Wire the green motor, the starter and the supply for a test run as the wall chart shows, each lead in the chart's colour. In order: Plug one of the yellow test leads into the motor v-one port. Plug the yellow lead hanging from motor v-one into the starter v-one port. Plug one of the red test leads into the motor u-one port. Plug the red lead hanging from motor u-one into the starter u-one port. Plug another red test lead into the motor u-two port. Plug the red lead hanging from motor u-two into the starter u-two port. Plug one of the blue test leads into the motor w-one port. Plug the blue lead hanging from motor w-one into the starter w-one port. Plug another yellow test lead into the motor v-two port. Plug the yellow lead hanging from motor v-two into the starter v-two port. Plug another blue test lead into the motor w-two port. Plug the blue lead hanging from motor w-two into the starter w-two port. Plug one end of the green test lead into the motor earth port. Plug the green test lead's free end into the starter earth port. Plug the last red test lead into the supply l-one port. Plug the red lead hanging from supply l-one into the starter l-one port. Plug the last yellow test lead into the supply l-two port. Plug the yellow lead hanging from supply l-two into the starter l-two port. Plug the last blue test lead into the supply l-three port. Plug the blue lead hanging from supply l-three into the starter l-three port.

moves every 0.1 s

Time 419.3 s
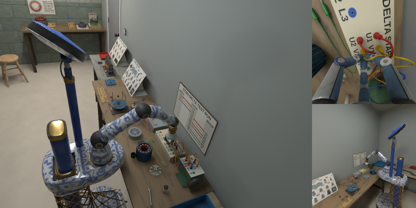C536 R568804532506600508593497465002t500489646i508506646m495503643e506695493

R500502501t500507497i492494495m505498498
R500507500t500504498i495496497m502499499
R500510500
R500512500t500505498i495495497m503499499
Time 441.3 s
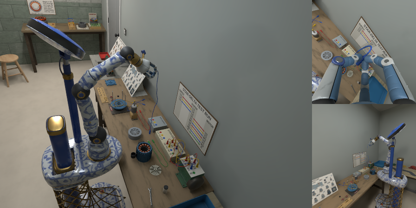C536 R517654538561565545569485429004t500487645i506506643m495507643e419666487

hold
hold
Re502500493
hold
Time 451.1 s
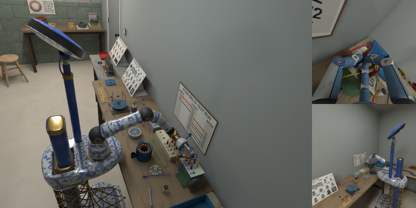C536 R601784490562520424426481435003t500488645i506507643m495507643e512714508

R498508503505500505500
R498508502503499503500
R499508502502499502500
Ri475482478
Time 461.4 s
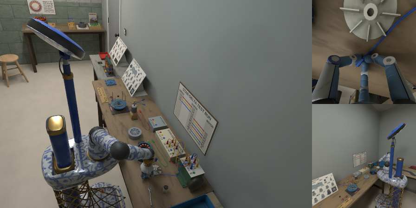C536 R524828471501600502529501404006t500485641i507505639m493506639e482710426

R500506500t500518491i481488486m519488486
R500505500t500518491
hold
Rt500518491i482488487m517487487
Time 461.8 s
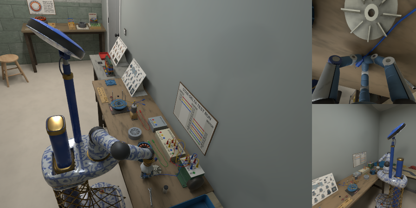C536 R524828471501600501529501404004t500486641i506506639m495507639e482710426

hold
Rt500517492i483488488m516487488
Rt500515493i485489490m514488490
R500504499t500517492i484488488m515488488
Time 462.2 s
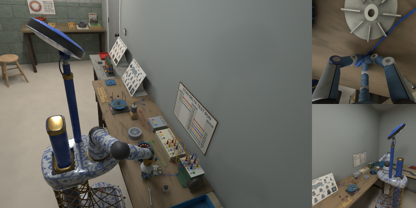C536 R524827471501600501529501404004t500486642i506506640m495507640e482710426

R500499499t500519490i481487485m518486485
R500493499t500520489i480486484
R500487499499500500500t500521488m519485483
R499482499i479486483m520485483
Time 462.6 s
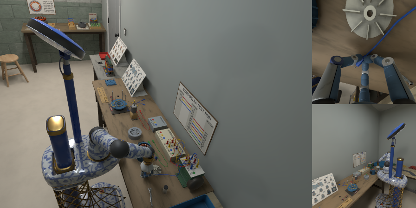C536 R524824471501600500529500404004t500487643i506506641m495507641e481707427

R499479500e489488501
R499478500t500516492i485489489m515488489e488489500
R500485500t500515493i486489490m513489490
Rt500518490i483488486m516487486
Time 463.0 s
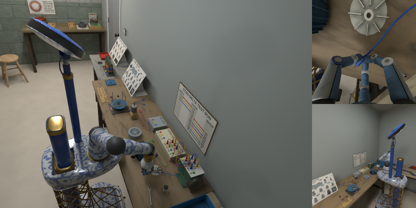C536 R523816471501600500529500404004t500487644i506506642m495507642e476702427

Rt500517490i484488487m515487487
Rt500514492i487490490m512489490
R500498500
R500486500i488491491m511490491
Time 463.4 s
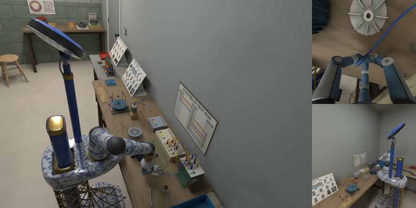C536 R524816471501600500529500404004t500487644i506506642m495507642e476702427

R502472500499500498500t500513493
R506458502497496496500t500514492i487490490m512489490
R512449504496492494500t500516490i485489488m515488488e477473512
R516446505494489492500t500519489i482487486m517487486e477475513
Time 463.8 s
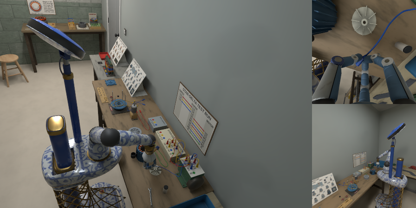C536 R527797472508600496536494407004t500487644i506506642m495507642e468692431

R517446504493488492500t500519488i481487484m518486484
R518446505493488492500t500520488i480486484m519485484
R519447507492488491500
R520450514493491487500
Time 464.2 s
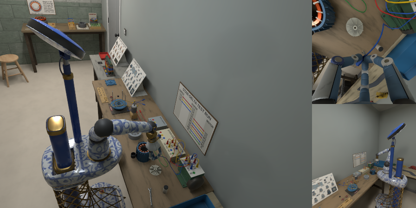C536 R535774474523597488549478416004t500487644i506506642m495506642e460683437

R519454523496495482500m519486484
R518464532501501476500t500521488
R516474539506506472500
R513484540509508473500
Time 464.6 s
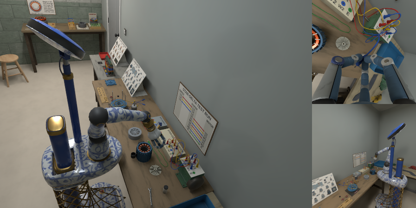C536 R543760486550586488539465414003t500487644i506506642m495506642e452675448

R510491536511507476500
R508495531511506480500
R506496527510505483500
R506496525510503484500
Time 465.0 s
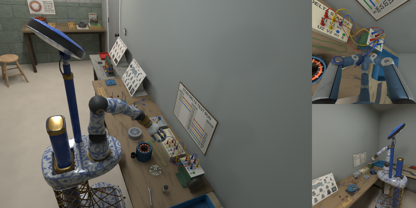C536 R547756501574567493518470406003t500487644i506506642m495506642e448668463

R506497524510502484500e504494523
R507498523510501486500e509496522
R508500523509499487500
R508501518508497489500
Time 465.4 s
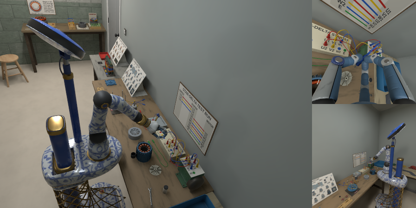C536 R551755510586552500513479403003t500487644i506506642m495506642e452666472

R506503514507496492500
R505504511506496495500
R506505509505495496500t500515492i486489490m513489490
R506507509504493496500t500514493i488491492m511490492
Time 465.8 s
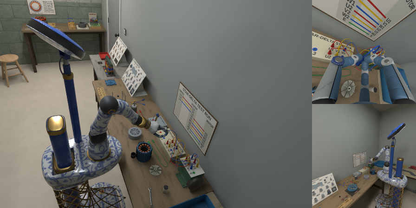C536 R553757515589545509517486403004t500487645i506506642m494506642e461669467

R507511508504491496500
R510517508504487497500t500515492i487490491m512490491
R513522507504483497500t500518490i485489488m515488488
R514526505504480496500t500520488i482487485m518487485
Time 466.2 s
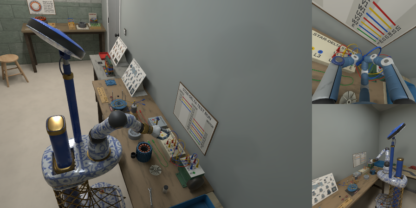C536 R558765519587540529536489407004t500487645i506506642m494506642e475681452

R513528503504479495500t500522487i480486483m520486483
R514528502504479494500
R515528503504480493500i479485483m520485483
R518530505504482491500
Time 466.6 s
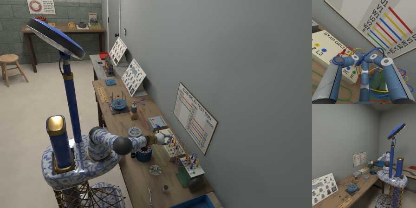C536 R564777521578530554559489420003t500487645i505506643m495506642e485706431

R520533508504485490500
R520540510504490492500
R517545511503495495500
R511542507502498497500
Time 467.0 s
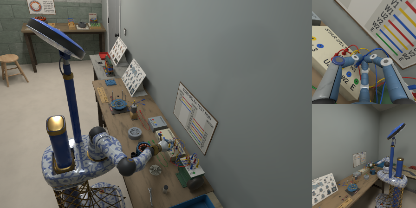C536 R571795526573520565568486428003t500487645i505506643m494506642e492738423

R504533502
R500517499500500500500
R500506499t500517491i485489489m515489489
Rt500515492i487490490m513490491
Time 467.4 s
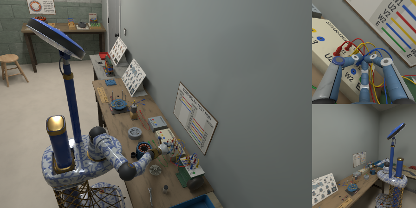C536 R571802526573520565568486428003t500487645i505506643m494506643e493748423

hold
hold
hold
R501499500
hold
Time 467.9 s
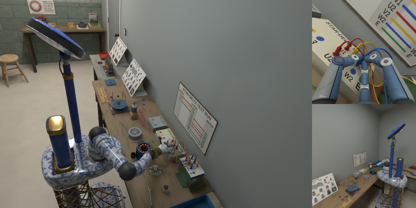C536 R571802526573520565568486428004t500487645i505506643m494506643e493748423

hold
hold
R500503495500500497500
R499506492500499495500
R499507493500499496500
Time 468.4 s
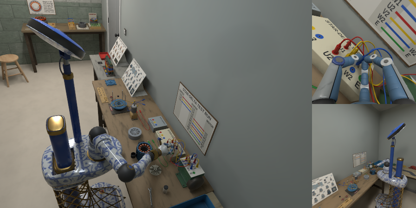C536 R571803524574517565568483428004t500487645i505506643m494506643e491751421

R500505497
hold
hold
R499500500
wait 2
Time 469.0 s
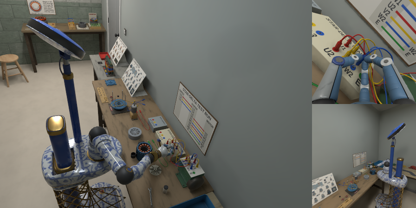C536 R571804523574516566568482428004t500487645i505506643m494506643e490754421

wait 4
R499501501
R499503501
R501504501
R502503500
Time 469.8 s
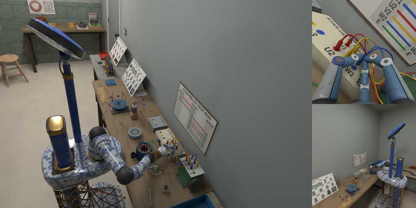C536 R571805524574516566568482429004t500487645i505506643m494506643e490755421

R502503500
R502502500
R501502500
hold
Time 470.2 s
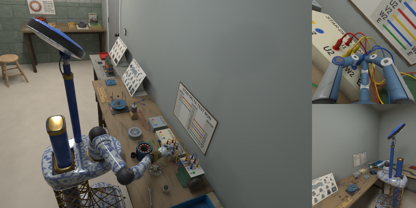C536 R572806524574516566568482429004t500487645i505506643m494506643e490756421

R500501500m513489490
hold
hold
R498501499498500502500t500517490i485488488m515488488
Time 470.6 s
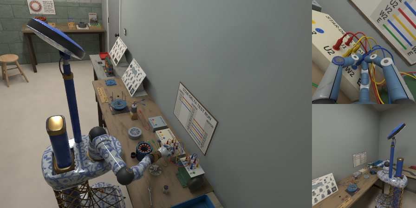C536 R572806524574516566568482428004t500487645i505506643m494506643e490756421

R496502498495500505500m516488488
R495504498494500506500t500518490i484488487m516488487
R496505497494500506500t500521488i481486484m519486484
R497506497496500505500t500523486i478485481m521484481
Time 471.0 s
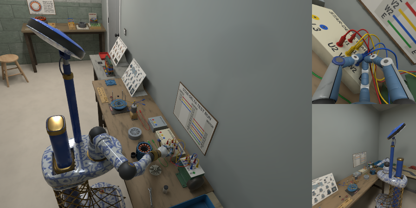C536 R570808523572527564569482430004t500487645i505506643m495507643e493746423

R498505498497500504500t500525483i476484478m524482477
R498505499
Rt500524485m523482478
Ri474483477
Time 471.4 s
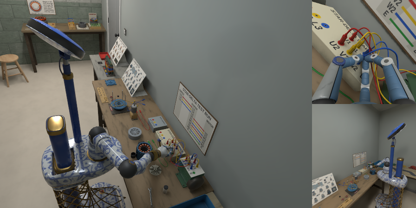C536 R570808522572529563569483430002t500490644i507506644m497507643e494743423

R500503500
Ri474483477m522483478
R500501500t500514492i481487485m515487486
R500500500498500502500t500501500i496495497m501496498
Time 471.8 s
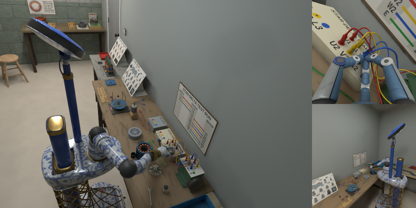C536 R570808522571529563569483430002t500491643i507506644m497508643e494743424

R500499501490499509500t500491503i508502502m489503503
R500498502481498517500t500490503i509503502m488503503
R501496503476498521500t500489503i508503502m489504503
R502494503475499522500t500496501i507502502m494501502
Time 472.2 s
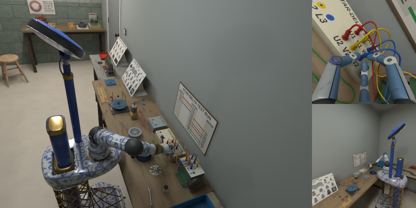C536 R569808522559560554575483436020t500480647i514510645m485510646e499716439

R503493503475499523500i506501502
R504493504475498523500t500501500
R504491504476498523500i502499501
R504490504476497523500
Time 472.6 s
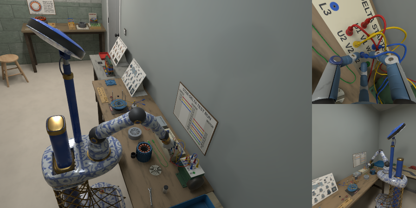C536 R570806523533589531582489444024t500481647i519511647m483509647e499691476

R505490504476497524500i499498500e503501571
R504492504477498522500
R503496501484499514500i499499500
Ri499500500
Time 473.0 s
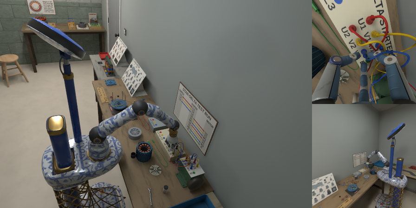C536 R570804524509599508586497449023t500481647i518509647m483509647e501693498

R500500499498500502500i499500500
hold
Ri499500500
hold
Ri499500499
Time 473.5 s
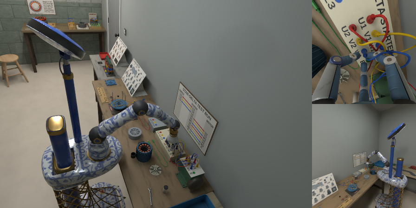C536 R570804524508599507586497449022t500481647i516509647m483509647e502694498

Rt500505500i495497500m504498500
Ri495497500
Rt500505500m505498500
Rt500505500i501500500m505497500
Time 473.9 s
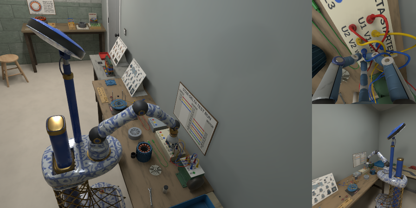C536 R570804524508599507586497449014t500485647i513507647m486508647e502694498

Rt500501500i498499499m501499500
Rt500506497i490494495m507496496
Rm507496496
hold
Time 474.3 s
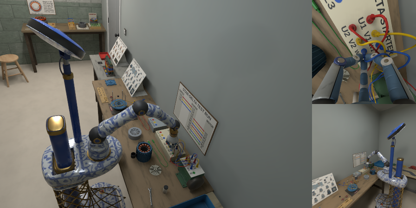C536 R570804524508599507586497449005t500489646i510506646m492505645e502694498

R500499501
R501498503
R501499504t500504498
R501502503t500505498i492494496m503499499
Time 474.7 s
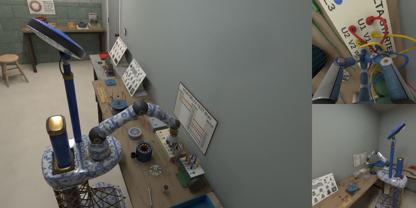C536 R571804525507599507586497449002t500490645i508507646m494503644e502695499

R500506501t500506498m504498498
R500509500t500506497i491493495m505497497
R499512500t500503499i494494497m500499500
R500515500
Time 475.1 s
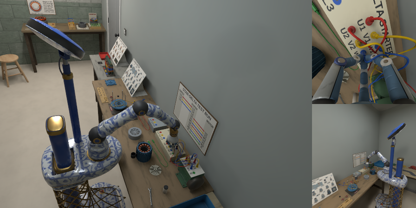C536 R571805525508599508586497449000t500491645i507507646m496503643e502695499

R500515501i495494497
hold
hold
R500506500t500502499i496495498m499501501
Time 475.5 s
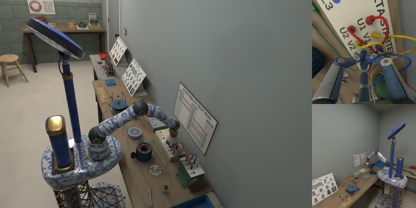C536 R571805525508599508586497449001t500491645i507507645m496503643e503696499

R499499500t500496501i503499500m493504503
R499486500t500489501i510502501m487507504
R499472500499498500500t500487501i512504501m486508503
R495461501498491499500i512504501
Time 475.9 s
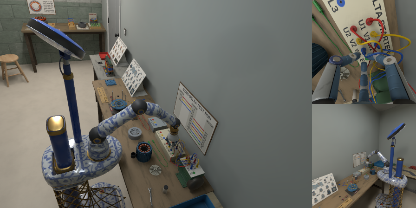C536 R570798525508599507587496451023t500479646i516510646m483510646e500693499

R491460504497482499500i509504501
R487471506496473499500i506502500
R486486508495468499500i501501500
R485496509495465499500i498499500
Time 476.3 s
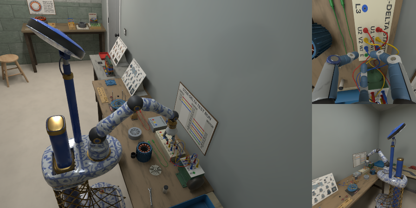C536 R565788528508600504599492489032t500477646i522512647m480512647e494686498

R484500510495465500500
R484502510495465500500
R485504511495465500500
R485504511495465500500
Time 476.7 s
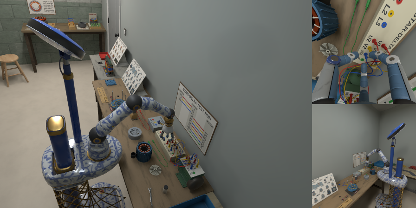C536 R558789532507600501591493540030t500477646i520511647m480512647e492684498

R484504510495466501500
R484504509496466501500
R485505509496465501500e502501495
R486504509497465502500e502502495
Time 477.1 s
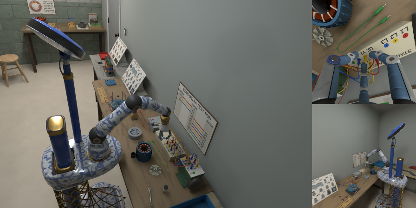C536 R553790535507600498565497576030t500477646i520511647m480512647e492684497

R486504509497466502500e502501497
R485504510497465502500
R485505509497465502500
R486505509498465502500
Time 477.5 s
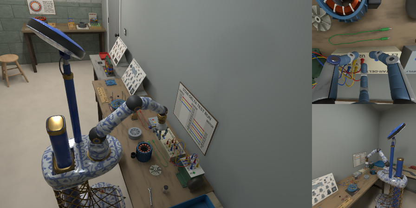C536 R546793540505600497513503599030t500477646i520511647m480512647e492684496

R487504509498465502500
R487504508498465502500
R486504508498465502500
R486504508499465502500
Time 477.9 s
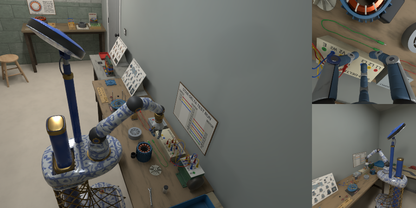C536 R540794544505600497462505592030t500477646i520511647m480512647e493685495

R487504509499466502500
R487504508500466502500
R487504508500465502500
R487504508500465501500
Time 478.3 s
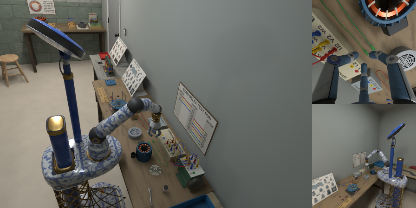C536 R535796547504600498422504562030t500477646i520511647m480512647e495686493

R487505508500465501500e507507494
R487505508500465502500e509508493
R488505507500465502500e509508494
R488507507500465501500e508508496
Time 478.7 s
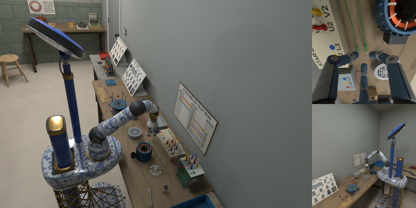C536 R530798550502600499402502522030t500477646i520511647m480512647e498689491

R489509507500465501500e509510497
R490512506500465501500e511513497
R492515505500466501500
R495517503500472501500
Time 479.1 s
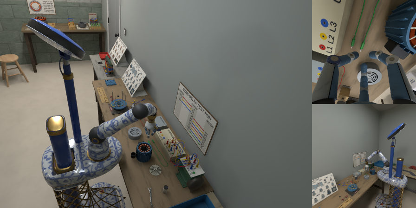C536 R526803553501600500404501471030t500477646i520511647m480512647e502694490

R498516502500480501500
R500510501500490501500
hold
hold
hold
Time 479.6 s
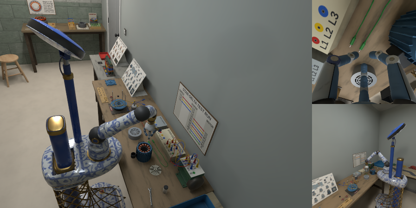C536 R525808553500600500411500454030t500477646i520511647m480512647e505698490

R502511498501497500500
R504521496501495500500
R505526495500494500500
R504526496500494499500
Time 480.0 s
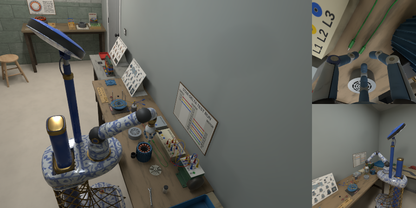C536 R527815552500600500414500449030t500477646i520511647m480512647e508702490

R503525498
R501524499
R500520500
R500515500
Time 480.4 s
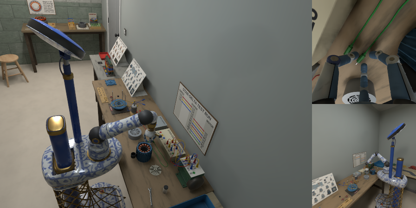C536 R528825551500600500416500446030t500477646i520511647m480512647e512708493

R500511500
R500509500
R500510500
Rt500503499i496498499m503498499
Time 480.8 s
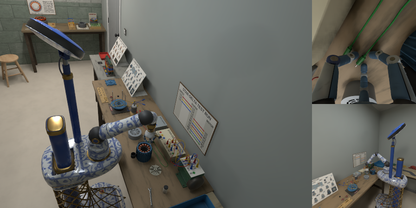C536 R528826551501600500416501446030t500477646i520511646m480511646e512708493

Rt500508497i490495496m510494496
R500509500500500501500t500514495i483491492m517490492
Rt500517493i480488489m520488489
Rt500512496i488493493m512493493
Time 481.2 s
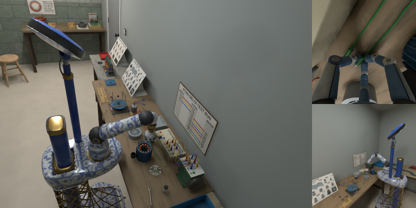C536 R528827552501600501416502446007t500484643i508506641m493505640e512709493

Rt500505499i496497499m502497499
R498507499t500499502i505502503m494502504
R498509499t500496503i509504505m489505506
R498511499
